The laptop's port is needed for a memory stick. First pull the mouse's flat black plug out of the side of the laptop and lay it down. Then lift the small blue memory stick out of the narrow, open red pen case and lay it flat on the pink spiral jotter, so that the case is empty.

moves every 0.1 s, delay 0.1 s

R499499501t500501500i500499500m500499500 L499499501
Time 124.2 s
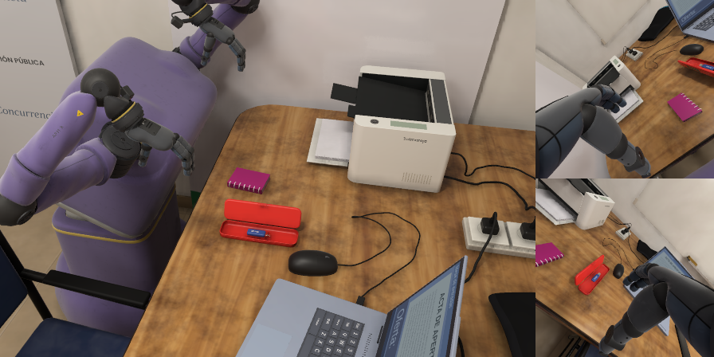C538 R443650455500600500598500480083t517489604i526592607m507592607e370653430 L468637552501600500402500519083t517511604i526408607m507408607e479616619

R504500499t500511501i500488500m500488500
R513502495499501500500
R524506490499502500500t500515501i500489500m500489500
R533509486499502499500t500513500i500489500m500489500
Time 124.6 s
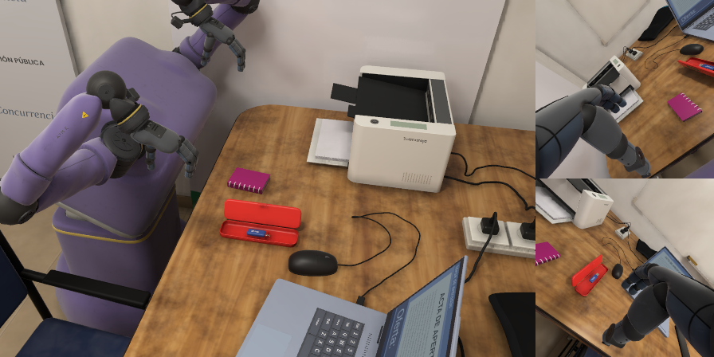C538 R449652452499600499598501479064t517501606i526580607m507580607e372652430 L468637552500600501402500519083t517511604i526408607m507408607e479616619

R540510484498503499500t500513500i500488500m500488500
R543511483498503499500t500512500i500488500m500488500
R544511482498503499500t500504500i500493500m500493500
R544511481498503499500t500502500i500495500m500495500
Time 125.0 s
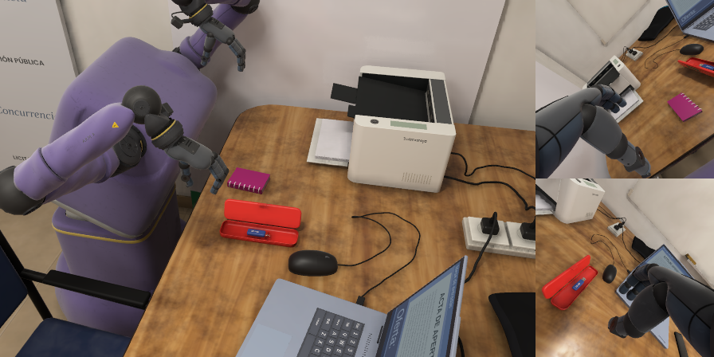C538 R467657444499600497597500475036t517515606i526567607m507567607e379644430 L468637552500600501402500519083t517511604i526408607m507408607e479616619

R545511482498503498500t500502500i500496500m500496500
R545511482498503498500t500503500
R545511482498503498500t500503499i500496499m500498499
R545511482498503499500t501510498i500492498m500496499
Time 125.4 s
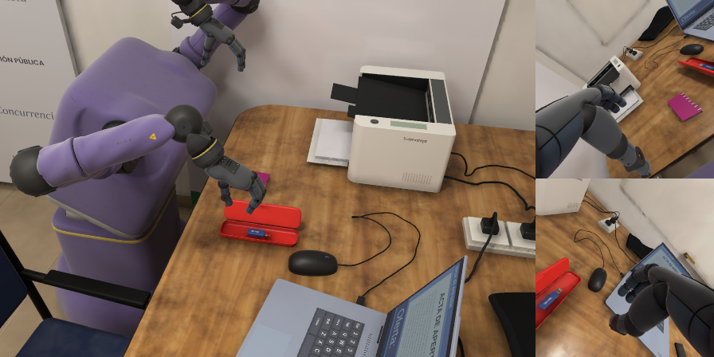C538 R487663435500600495596498470030t517517605i526563607m507563607e391634433 L468637552501600501402500519083t517511604i526408607m507408607e479616619

R544511482498503499500t500501500i500501500m500501500
R544511483498502498500t500498501i500502501m500502501
R544512483498503498500
R544513483498504498500i500501500m500501500
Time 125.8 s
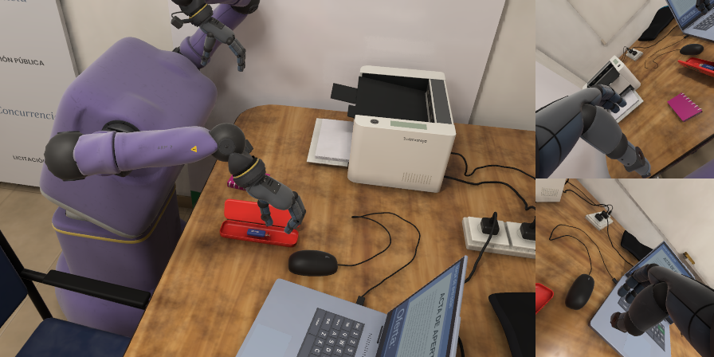C538 R506669427500600492594497466029t517518606i526563607m507563607e408628436 L468637551501600501402500519083t517511604i526408607m507408607e478616619

R544514483498503498500
R543516483498502499500
R543518483
R542520484
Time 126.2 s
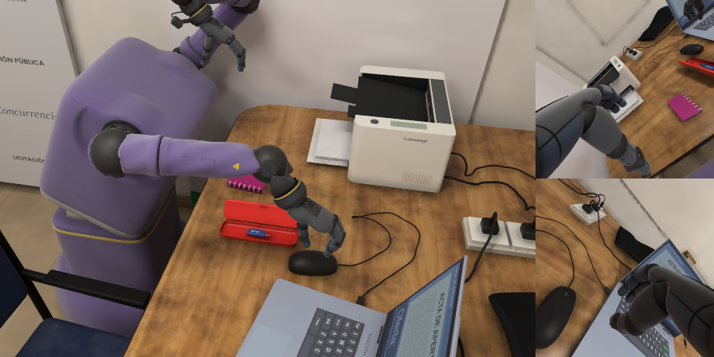C538 R525677418500599490593496463030t517518606i526563607m507563607e428631440 L468637552501600501402500519083t517511604i526408607m507408607e478616619

R538520485
R534519486
R528516489
R520513493500500499500
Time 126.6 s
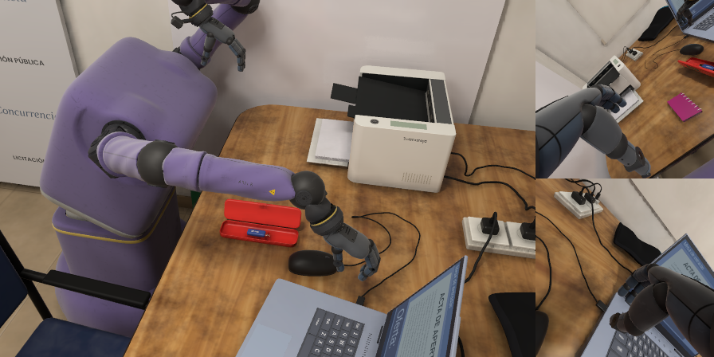C538 R541686411501599490593496463030t517518606i526563607m507563607e446642444 L468637551500600501402500519083t517511604i526408607m507408607e478616619

R510506497
R503501500
hold
hold
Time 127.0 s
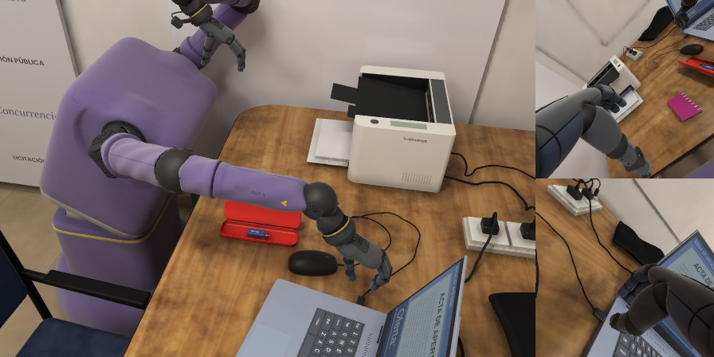C538 R544688410501599490593495463030t517518606i526563607m507563607e450646446 L468637552500600501402500519083t517511604i526408607m507408607e478616619

R498498501
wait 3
R498498502
R497497503
R496496503
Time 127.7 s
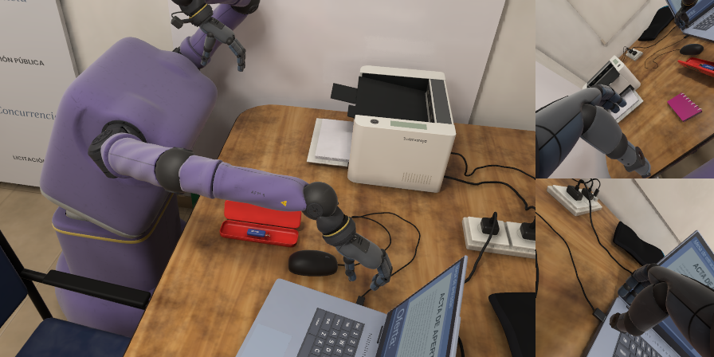C538 R544688410501599490593495463030t517518606i526563607m507563607e450645446 L468637552500600501402500519083t517511604i526408607m507408607e478616619

hold
hold
hold
R501510503
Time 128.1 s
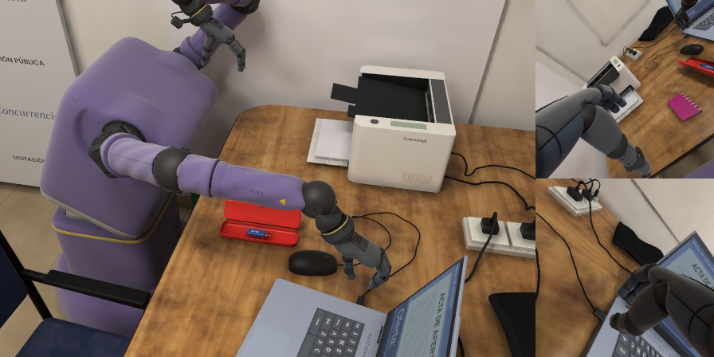C538 R543688410501599490593495463030t517518606i526563607m507563607e449645446 L468637551500600501402500519083t517511604i526408607m507408607e478616619

R503520504500501500500
R502525504
R501522503
R499520501500500499500
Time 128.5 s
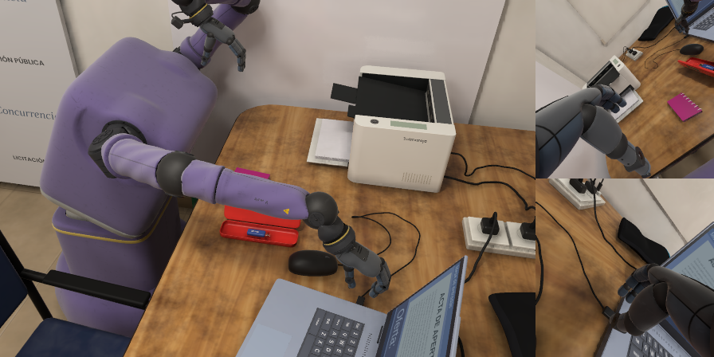C538 R545698411501599490593495462030t517518606i526563607m507563607e451648445 L468637551500600501402500519083t517511604i526408607m507408607e478616619

R499517502
R498513501
R498508501
R498507501
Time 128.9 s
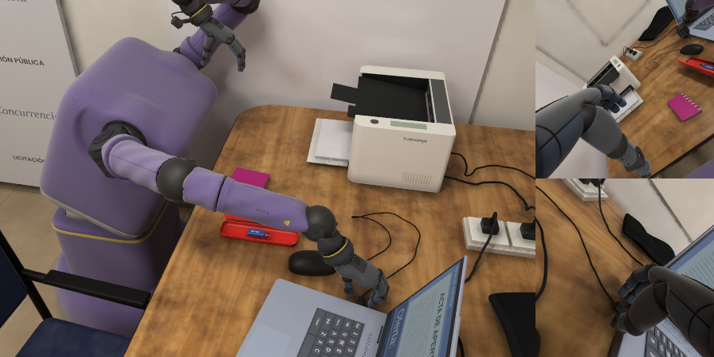C538 R545704411502599490593495463030t517518606i526563607m507563607e451651444 L468637552500600501402500519083t517511604i526408607m507408607e478616619

R499506502
hold
R498504501
hold
hold
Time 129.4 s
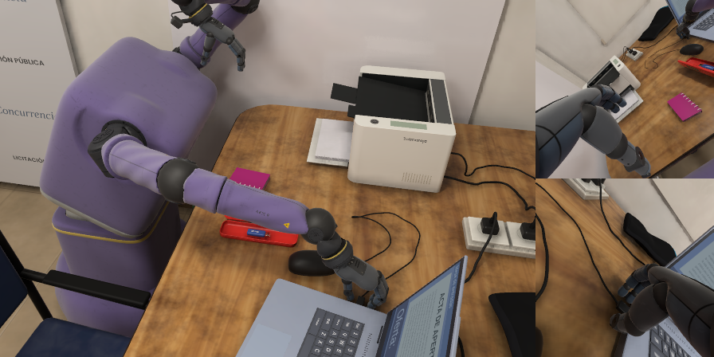C538 R545705411502599490593494463030t516518606i526563607m507563607e451651444 L468637552500600500402500519083t517511604i526408607m507408607e479616619

R497500500t501500500
R497497500
R497496500
R497497500
R498497501
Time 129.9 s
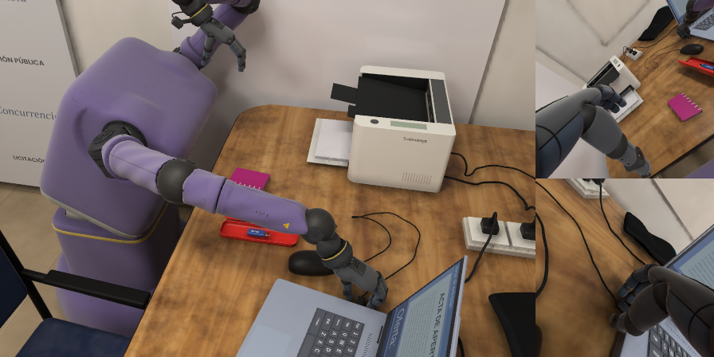C538 R544705411502600490593495463030t517518606i526563607m507563607e450651444 L468637552500600501402500519083t517511604i526408607m507408607e478616619

hold
Rt500505500i500495500m500495500
hold
Rt499505500i500495500m500495500
Rt499504500i500495500m500495500
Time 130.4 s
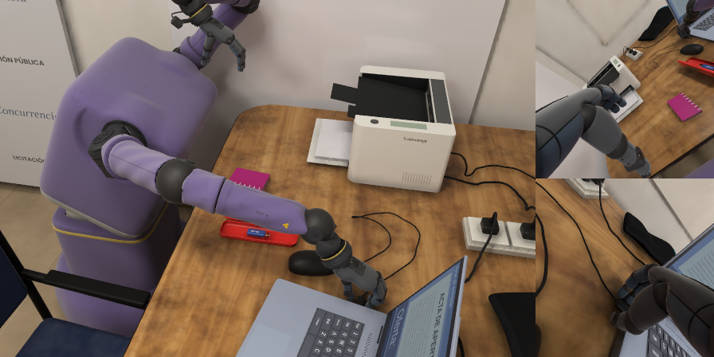C538 R544705411502599490593495463021t517522606i526559607m507559607e450651444 L468637552500600501402500519083t517511604i526408607m507408607e478616619

Rt500504500i500495500m500495500
Rt500504500i500495500m500495500
Rt500504500i500501500m500495500
Rt500501500i500499500m500499500
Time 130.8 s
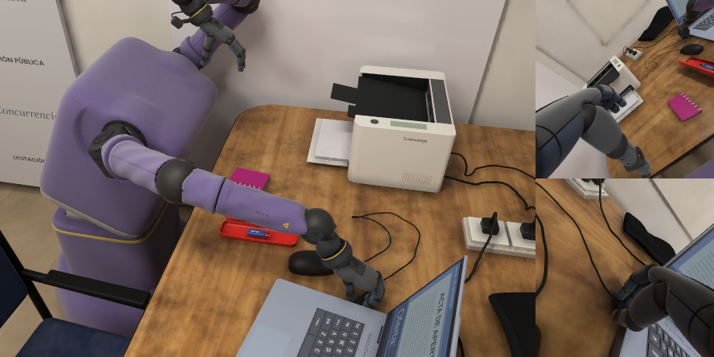C538 R544705411502599490593495463013t517526606i526554607m507554607e450651444 L468637552500600501402500519083t517511604i526408607m507408607e478616619

Rt501512496i500491496m500495498
Rt503524490i500483492m500490496
Rt504532484i500477487m500487494
Rt504530485i500478488
Rt504530485i500477488m500487495
hold
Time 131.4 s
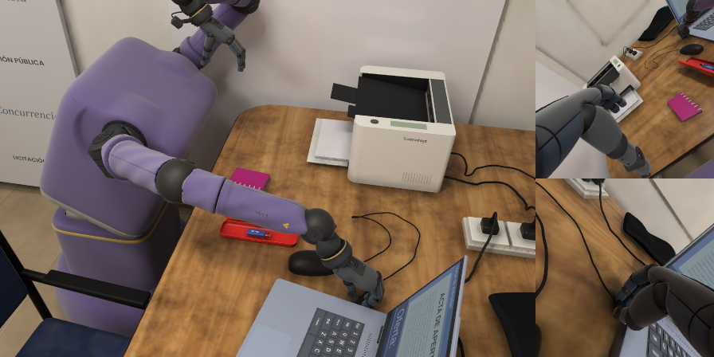C538 R544705411502599490593495463009t517529605i526553607m507553607e450651444 L468637552500600501402500519083t517511604i526408607m507408607e478616619

R500498504
R507498519e509505506
R514498533e512507509
R513498532e511507508
hold
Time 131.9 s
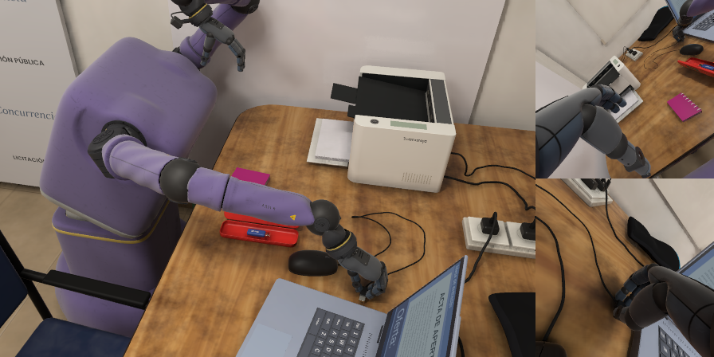C538 R549705420502599490593495463009t517528605i526553607m507553607e453651446 L468637552500600500402500519083t517511604i526408607m507408607e478616619

hold
R498498501
hold
hold
R500498506502500500500
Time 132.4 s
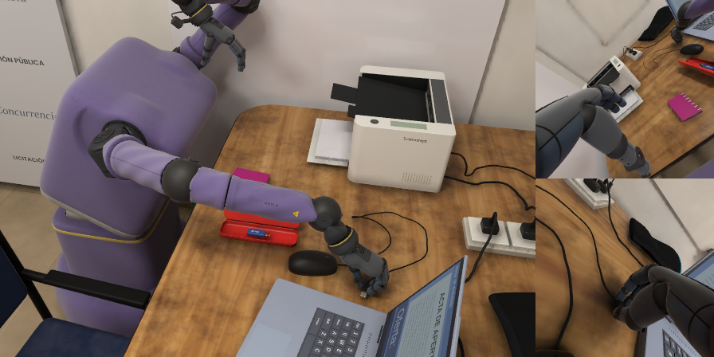C538 R549705420502599490593495463009t517528605i526553607m507553607e453652446 L468637552500600501402500519083t517511604i526408607m507408607e478615619

R502499510503499499500
R503499512503499499500
R503498511503500499500t503524490i500483491m500490496
R501498507502500499500t501508498i500494498m500497499
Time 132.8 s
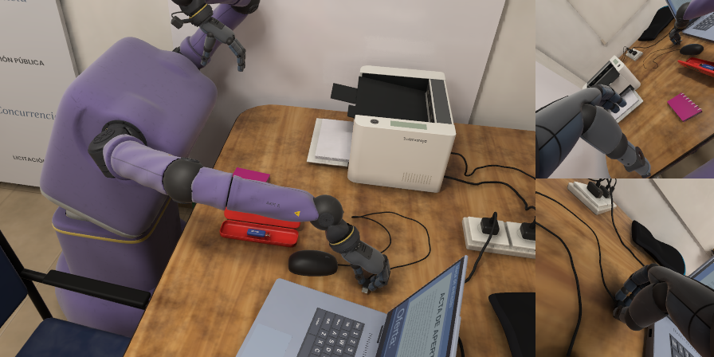C538 R551705424503600495593495463009t517528605i526553607m507553607e454652446 L468637552500600501402500519083t517511604i526408607m507408607e478615619

Rt500499500i500501500m500501500
Rt500497500i500503500m500503500
Rt500496500i500505500m500505500
Rt500487499i500513499m500512499
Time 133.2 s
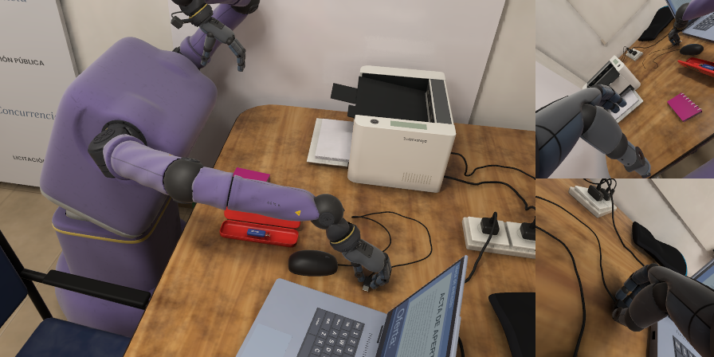C538 R551705425503600495593495463015t517525605i526556607m507556607e453652446 L468637552500600501402500519083t517511604i526408607m507408607e478615619

Rt500486500i500510500m500510500
Rt500487500i500506500m500506500
Rt500492500i500501500m500501500
hold
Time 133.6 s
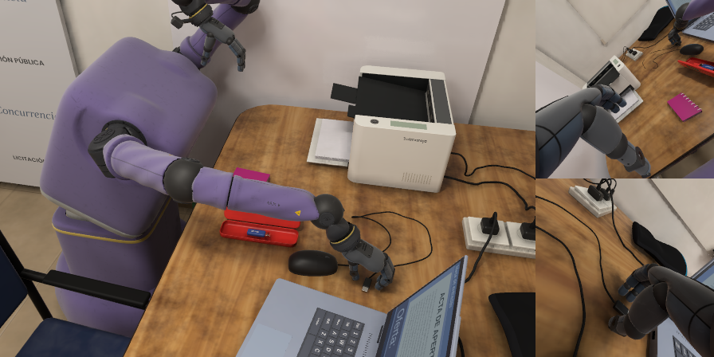C538 R551705425503600495593495463039t517511605i526565607m507565607e453652446 L468637552500600501402500519083t517511604i526408607m507408607e478615619

Rt500493500i500505500m500505500
R499496502
R499495502t500493499i500506500m500506500
Rt500493500i500509500m500509500
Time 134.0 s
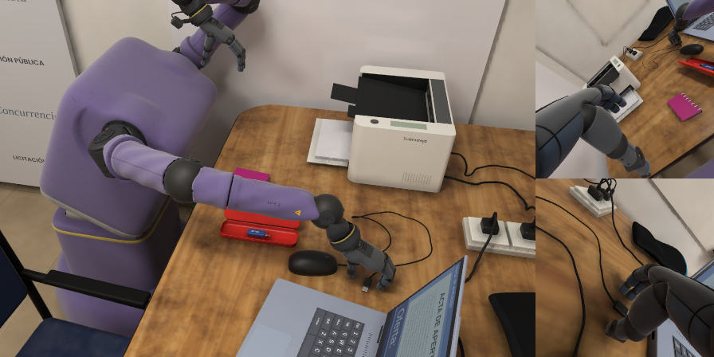C538 R551705425503600495593495463050t517505605i526570607m507570607e454652446 L468637552500600501402500519083t517511604i526408607m507408607e478616619

R498496501t500497500
R498497501
hold
hold
R498488501t500493501i500508500m500508500
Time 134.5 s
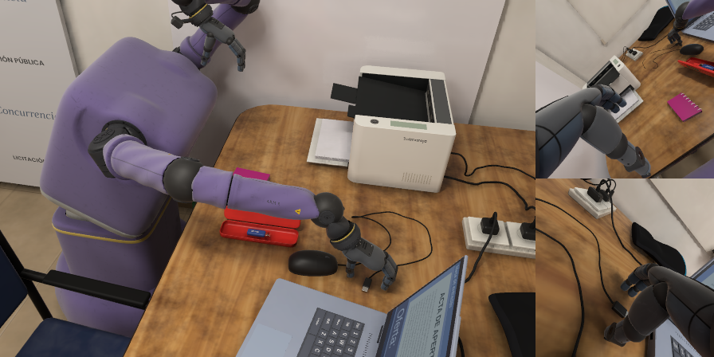C538 R551704425503600495593495463060t517502605i526578607m507578607e453652446 L468637552500600501402500519083t517511604i526408607m507408607e478615619

R498475502
R497464503
R492461505
R480467511500498500500
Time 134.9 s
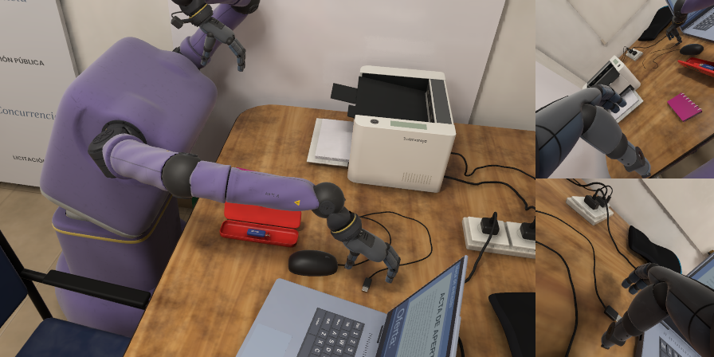C538 R550694425503600495593495463075t517495606i526585607m507585607e451646447 L468637552500600501402500519083t517511604i526408607m507408607e478615619

R468477518500497500500
R460487524501497501500
R456495527501496501500
R454498528501496501500
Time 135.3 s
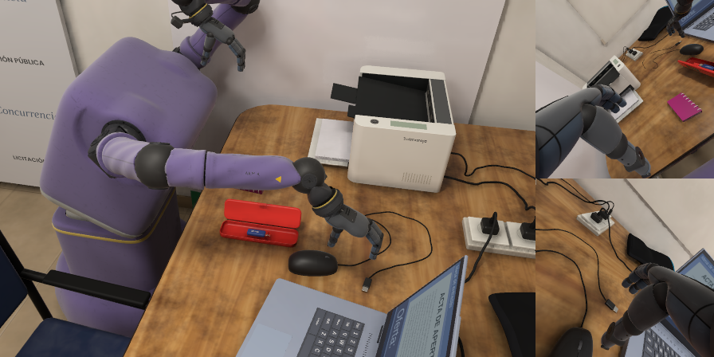C538 R536686433503600496594496467075t517495606i526585607m507585607e435637439 L468637552500600501402500519083t517511604i526408607m507408607e478616619

R454498528501496502500
R454498528501496502500
R453499528501496502500
R453499528501496502500
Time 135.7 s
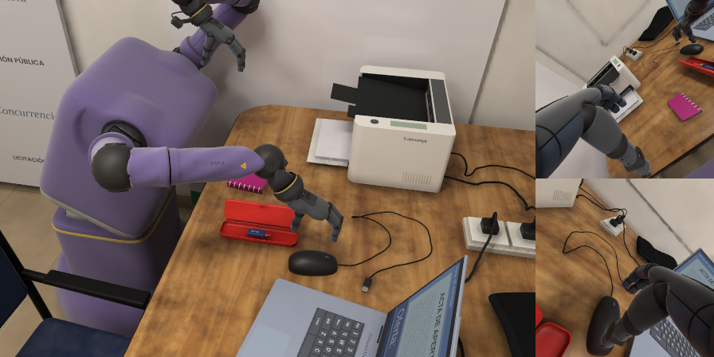C538 R516686445502600498596497473075t517495606i526585607m507585607e418636433 L468637552500600501402500519083t517511604i526408607m507408607e478616619

R454499528501496501500
R458501526501496501500
R462504523501497502500
R471511518501498502500
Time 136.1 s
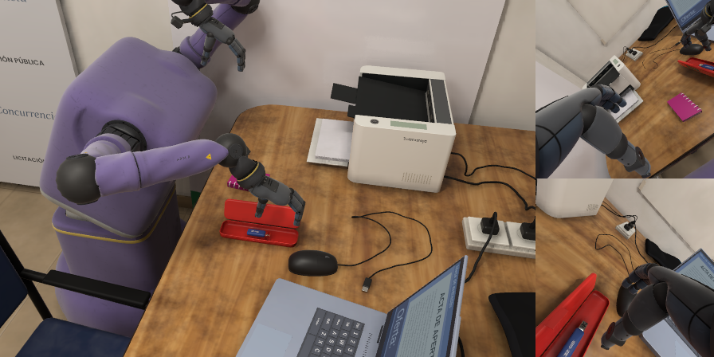C538 R498687457502600499598498479075t517495606i526585607m507585607e405641428 L468637552500600501402500519083t517511604i526408607m507408607e479616619

R480519513
R488522509
R494519505
R497511503
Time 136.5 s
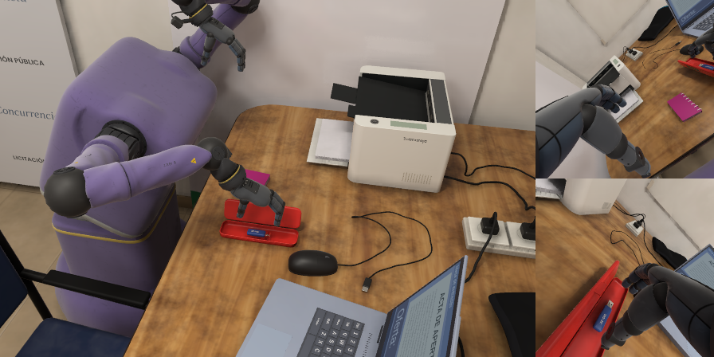C538 R490695462500600500598500480075t517495606i526585607m507585607e403645426 L468637551500600501402500519083t517511604i526408607m507408607e479616619

hold
R499499501
hold
hold
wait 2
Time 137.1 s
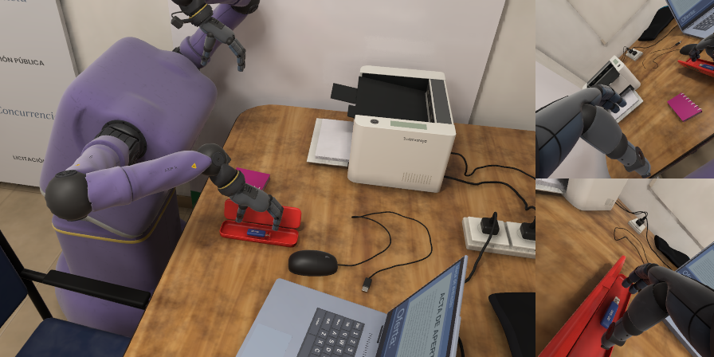C538 R490697463500600500598500480075t517495606i526585607m507585607e403646426 L468637552500600501402500519083t517511604i526408607m507408607e479616619

R500498500
hold
R500499500
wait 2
R499507500
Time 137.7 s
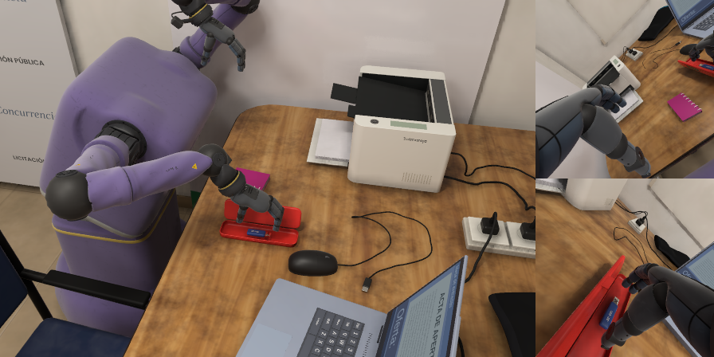C538 R490697462500600500598500480075t517495606i526585607m507585607e403646426 L468637552500600501402500519083t517511604i526408607m507408607e479616619

R499515500
R499515500
R499509500
R499507501
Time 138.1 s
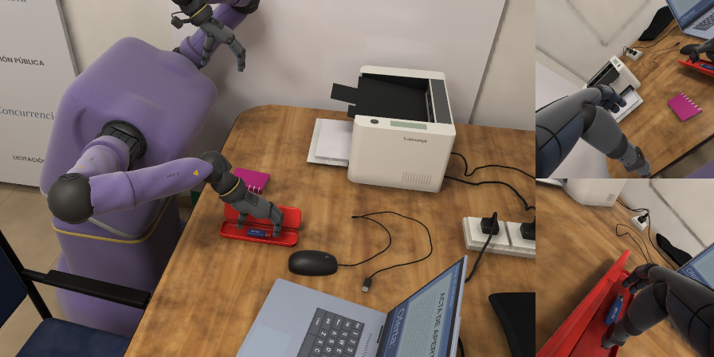C538 R490703462500600500598500480075t517495606i526585607m507585607e404648426 L468637551500600501402500519083t517511604i526408607m507408607e479616619

R499507501
hold
Rm500501500
Ri500501500
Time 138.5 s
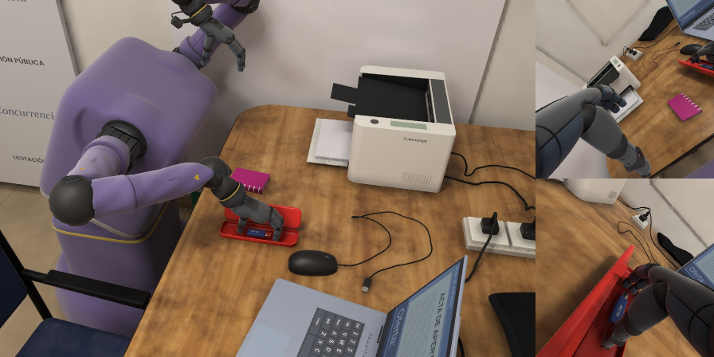C538 R490705462500600500598500480076t517495606i526586607m507586607e404648426 L468637552500600501402500519083t517511604i526408607m507408607e479616619

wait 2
Rt500499499
R499498501t500503500i500496500m500496500
Rt500504500
Rt500505500i500496500m500496500
R499498500t500504500i500495500m500495500
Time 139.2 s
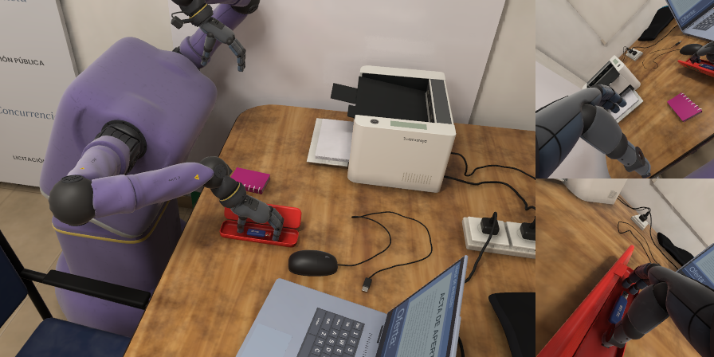C538 R490705462500600500598500480070t517498606i526583607m507583607e404648426 L468637552500600501402500519083t517511604i526408607m507408607e479616619

Rt500504500i500495500m500495500
Rt500505500i500495500m500495500
Ri500495500m500495500
Rt500504500i500495500m500495500
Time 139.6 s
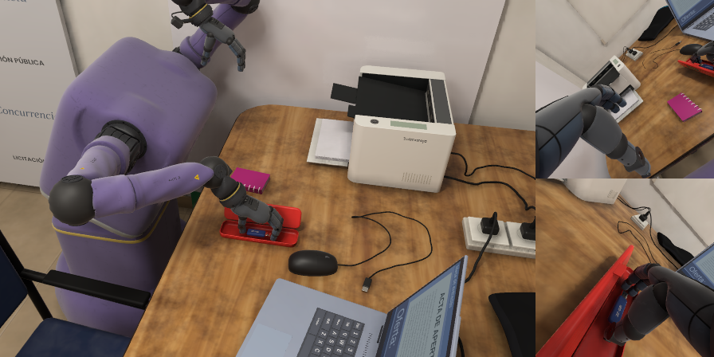C538 R490705462500600500598500480059t517503606i526578607m507578607e404648426 L468637552500600501402500519083t517511604i526408607m507408607e479616619

Rt500504500i500495500m500495500
Rt500501500i500499500m500495500
Rt500499500i500501500m500495500
hold
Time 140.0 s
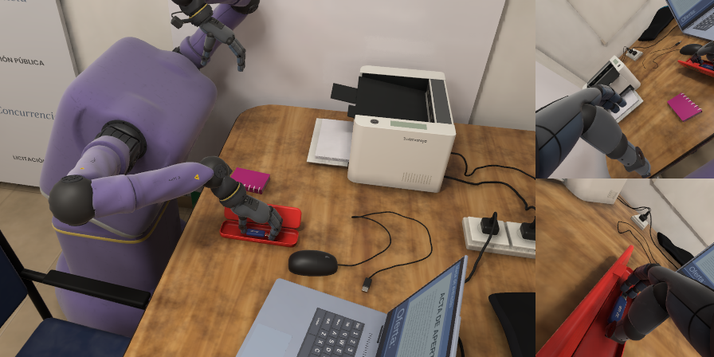C538 R490705462500600500598500480055t517504606i526574607m507574607e404648426 L468637552500600501402500519083t517511604i526408607m507408607e479616619

hold
Rm500495500
hold
Rt500502500i500499500m500499500
Rt500507500i500496499m500498499
Rt501511500i500493499m500496499
Rt501512500i500492499
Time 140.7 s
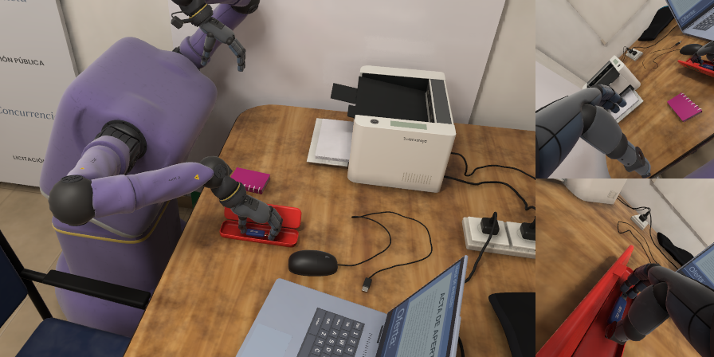C538 R490705462500600500598500480053t516504606i526573606m507573606e404648426 L468637552500600501402500519083t517511604i526408607m507408607e479616619

Rt501513500i500491499m500495500
hold
R499498501m500495500
hold
R499497501
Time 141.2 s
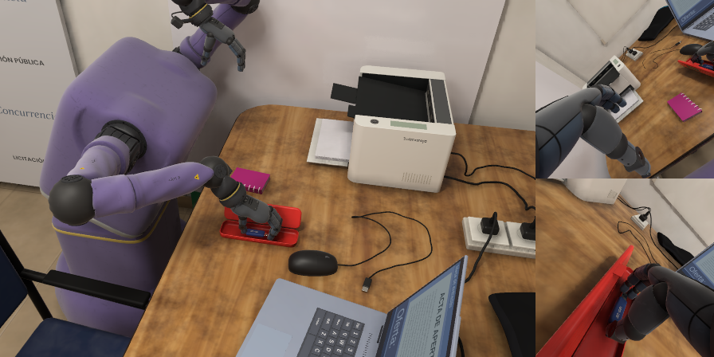C538 R490705462500600500598500480051t516505606i526572606m507572606e404648426 L468637552500600501402500519083t517511604i526408607m507408607e479616619

R499495501
R499495500t501512499i500492499m500496500
R500494500t501511499i500491499m500495500
R499487501
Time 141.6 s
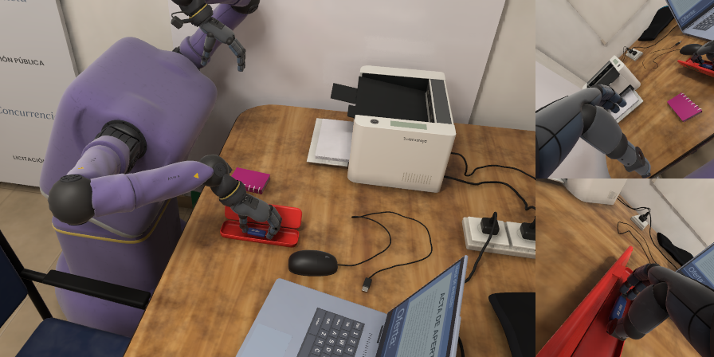C538 R490704462500600500598500480046t517509606i526570606m507570606e404648426 L468637551500600501402500519083t517511604i526408607m507408607e479616619

R499479501
R499469501
R499460502
R498456508
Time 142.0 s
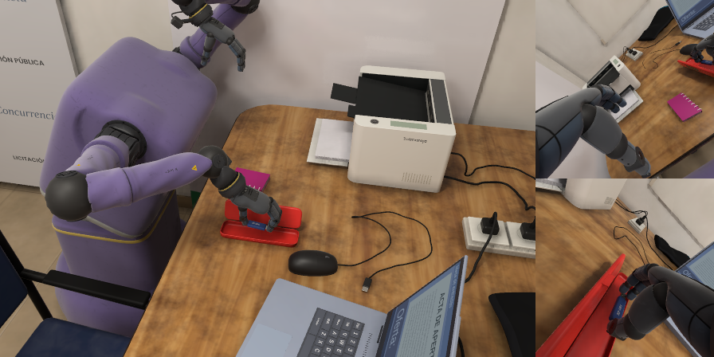C538 R490694462500600500598500480046t517509606i526570607m507570607e402643427 L468637551500600501402500519083t517511604i526408607m507408607e478616619

R497460516
R495473528
R493486539
R492494544
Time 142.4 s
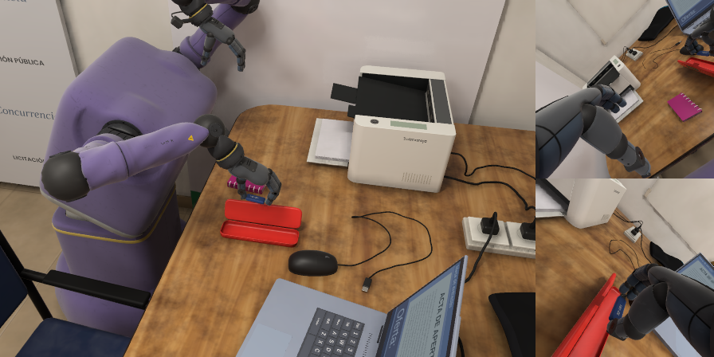C538 R489680470500600500598500480046t517509606i526570607m507570607e404633433 L468637552500600501402500519083t517511604i526408607m507408607e479616619

R492498546
R493499546500499500500
R492499546e521476524
R492499546e523478525
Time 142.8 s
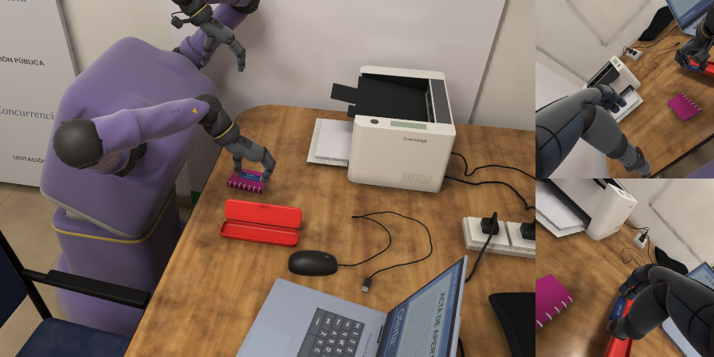C538 R486679490500600499598500480046t517509606i526570607m507570607e411620443 L468637552500600501402500519083t517511604i526408607m507408607e479616619

R492501545e528485522
R493507542e533493518
R494515536e538502514
R495524526e539511508
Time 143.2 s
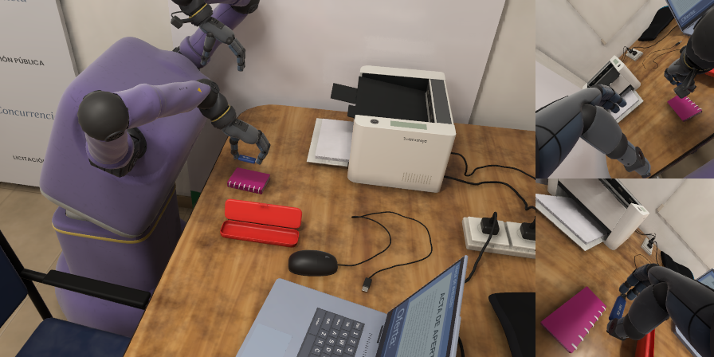C538 R484682508500600499598500480046t517509606i526570607m507570607e424616451 L468637552500600501402500519083t517511604i526408607m507408607e479616619

R496529516e537517502
R498527507e531521497
R499520502501500500500e523521494
R500510500e513515495
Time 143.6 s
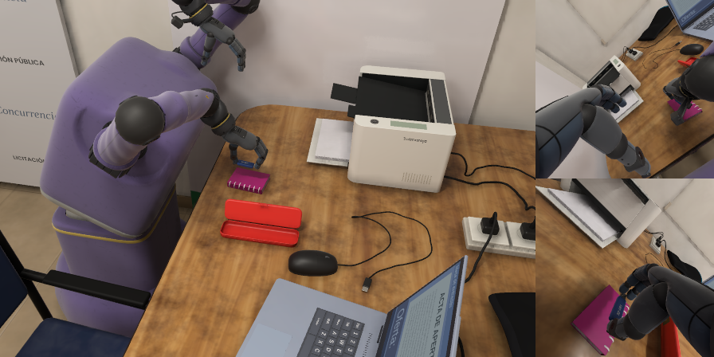C538 R482694514500600500598500480046t517509606i526570607m507570607e437624451 L468637552500600500402500519083t517511604i526408607m507408607e478616619

R500502500
hold
hold
R499505501e508509498
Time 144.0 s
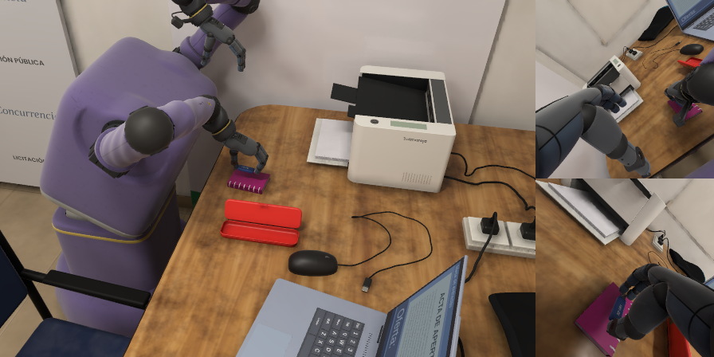C538 R483696514500600500598500480046t517509606i526570607m507570607e437625450 L468637552500600500402500519083t517511604i526408607m507408607e478616619

R499512501e515517496
R499512500e514518496
R499507500e510514498
R499506501e509513497
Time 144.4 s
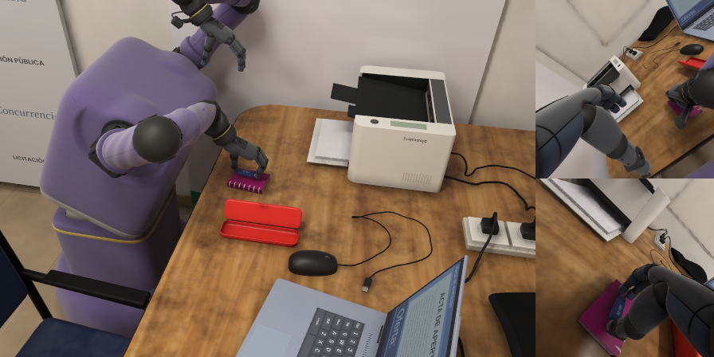C538 R483700514500600500598500480046t517509606i526570607m507570607e442631449 L468637552500600500402500519083t517511604i526408607m507408607e478616619

R499505501e508512497
hold
Rt500508500i500493499m500496500
Rt500503500i500498500m500499500
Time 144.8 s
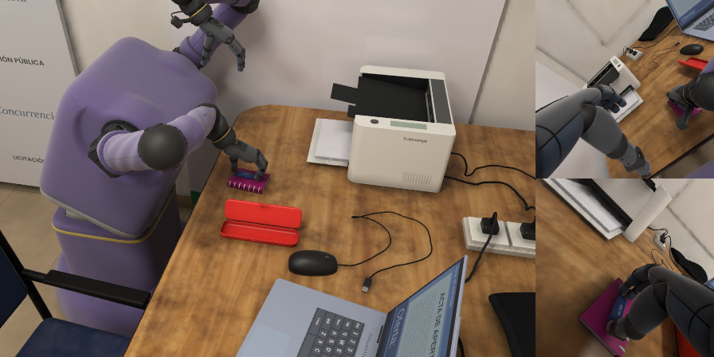C538 R483701514501600500598499480046t517509606i526570607m507570607e443633448 L468637552500600500402500519083t517511604i526408607m507408607e479616619

Rt500499500i500501500m500501500
Rt500497500i500504500m500504500
Rt500495500i500506500m500506500
Rt500491500i500511500m500511500
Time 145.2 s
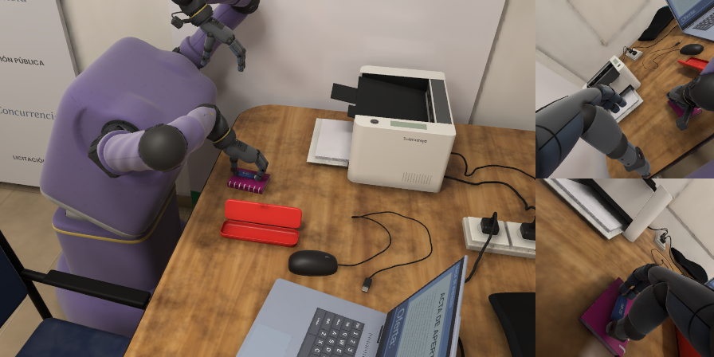C538 R483702514500600500598500480051t516505606i526572606m507572606e444633448 L468637552500600500402500519083t517511604i526408607m507408607e479616619

Rt500494500i500512500m500512500
Rt500497500i500510500m500510500
hold
Ri500500499m500502500
